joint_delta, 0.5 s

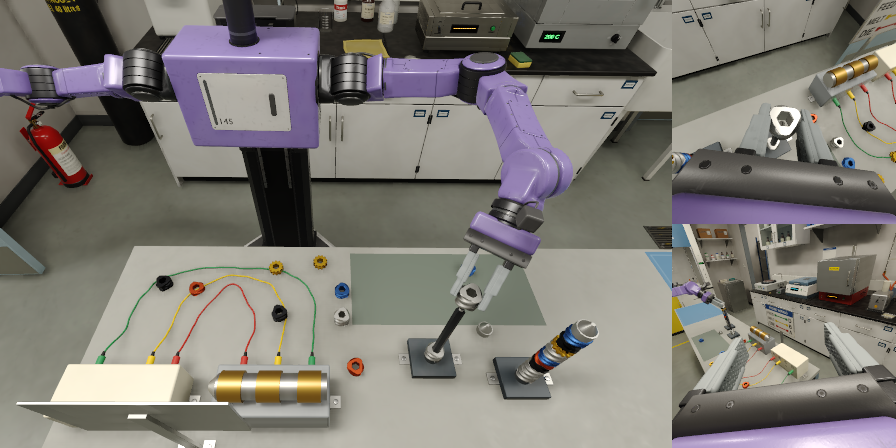R joints 140 106 75 89 -4 -90 147, 436 -501 1259, 65 76 -7, 76 -65 9, 94. L joints 137 78 47 88 110 58 -52, 608 428 1077, 64 -42 -65, -56 -83 -1, 34. Torso joints 728. Base. Camera 877 216 1562, -64 0 -76, -2 100 1

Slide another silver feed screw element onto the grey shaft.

L428502487507555407476490 B500500500
